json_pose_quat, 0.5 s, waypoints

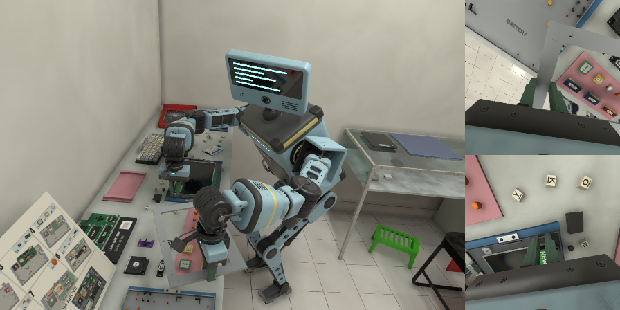R 589 47 29, 0 0 -100, 88 -47 0, 12. L 636 508 114, -1 1 -100, -9 -100 -1, 26. Base. Camera 862 983 742, -42 -77 -48, -89 44 9
{"right": {"position": [0.589, 0.047, 0.029], "rotation": [0.000, 0.856, 0.516, -0.002], "gripper": 0.012}, "left": {"position": [0.636, 0.508, 0.114], "rotation": [0.004, -0.999, 0.044, 0.005], "gripper": 0.026}, "base": [0.000, 0.000, 0.000]}

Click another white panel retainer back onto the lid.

{"right": {"position": [0.590, 0.045, 0.038], "rotation": [0.002, 0.856, 0.517, 0.001], "gripper": 0.023}, "left": {"position": [0.635, 0.508, 0.114], "rotation": [0.005, -0.999, 0.052, 0.005], "gripper": 0.000}}
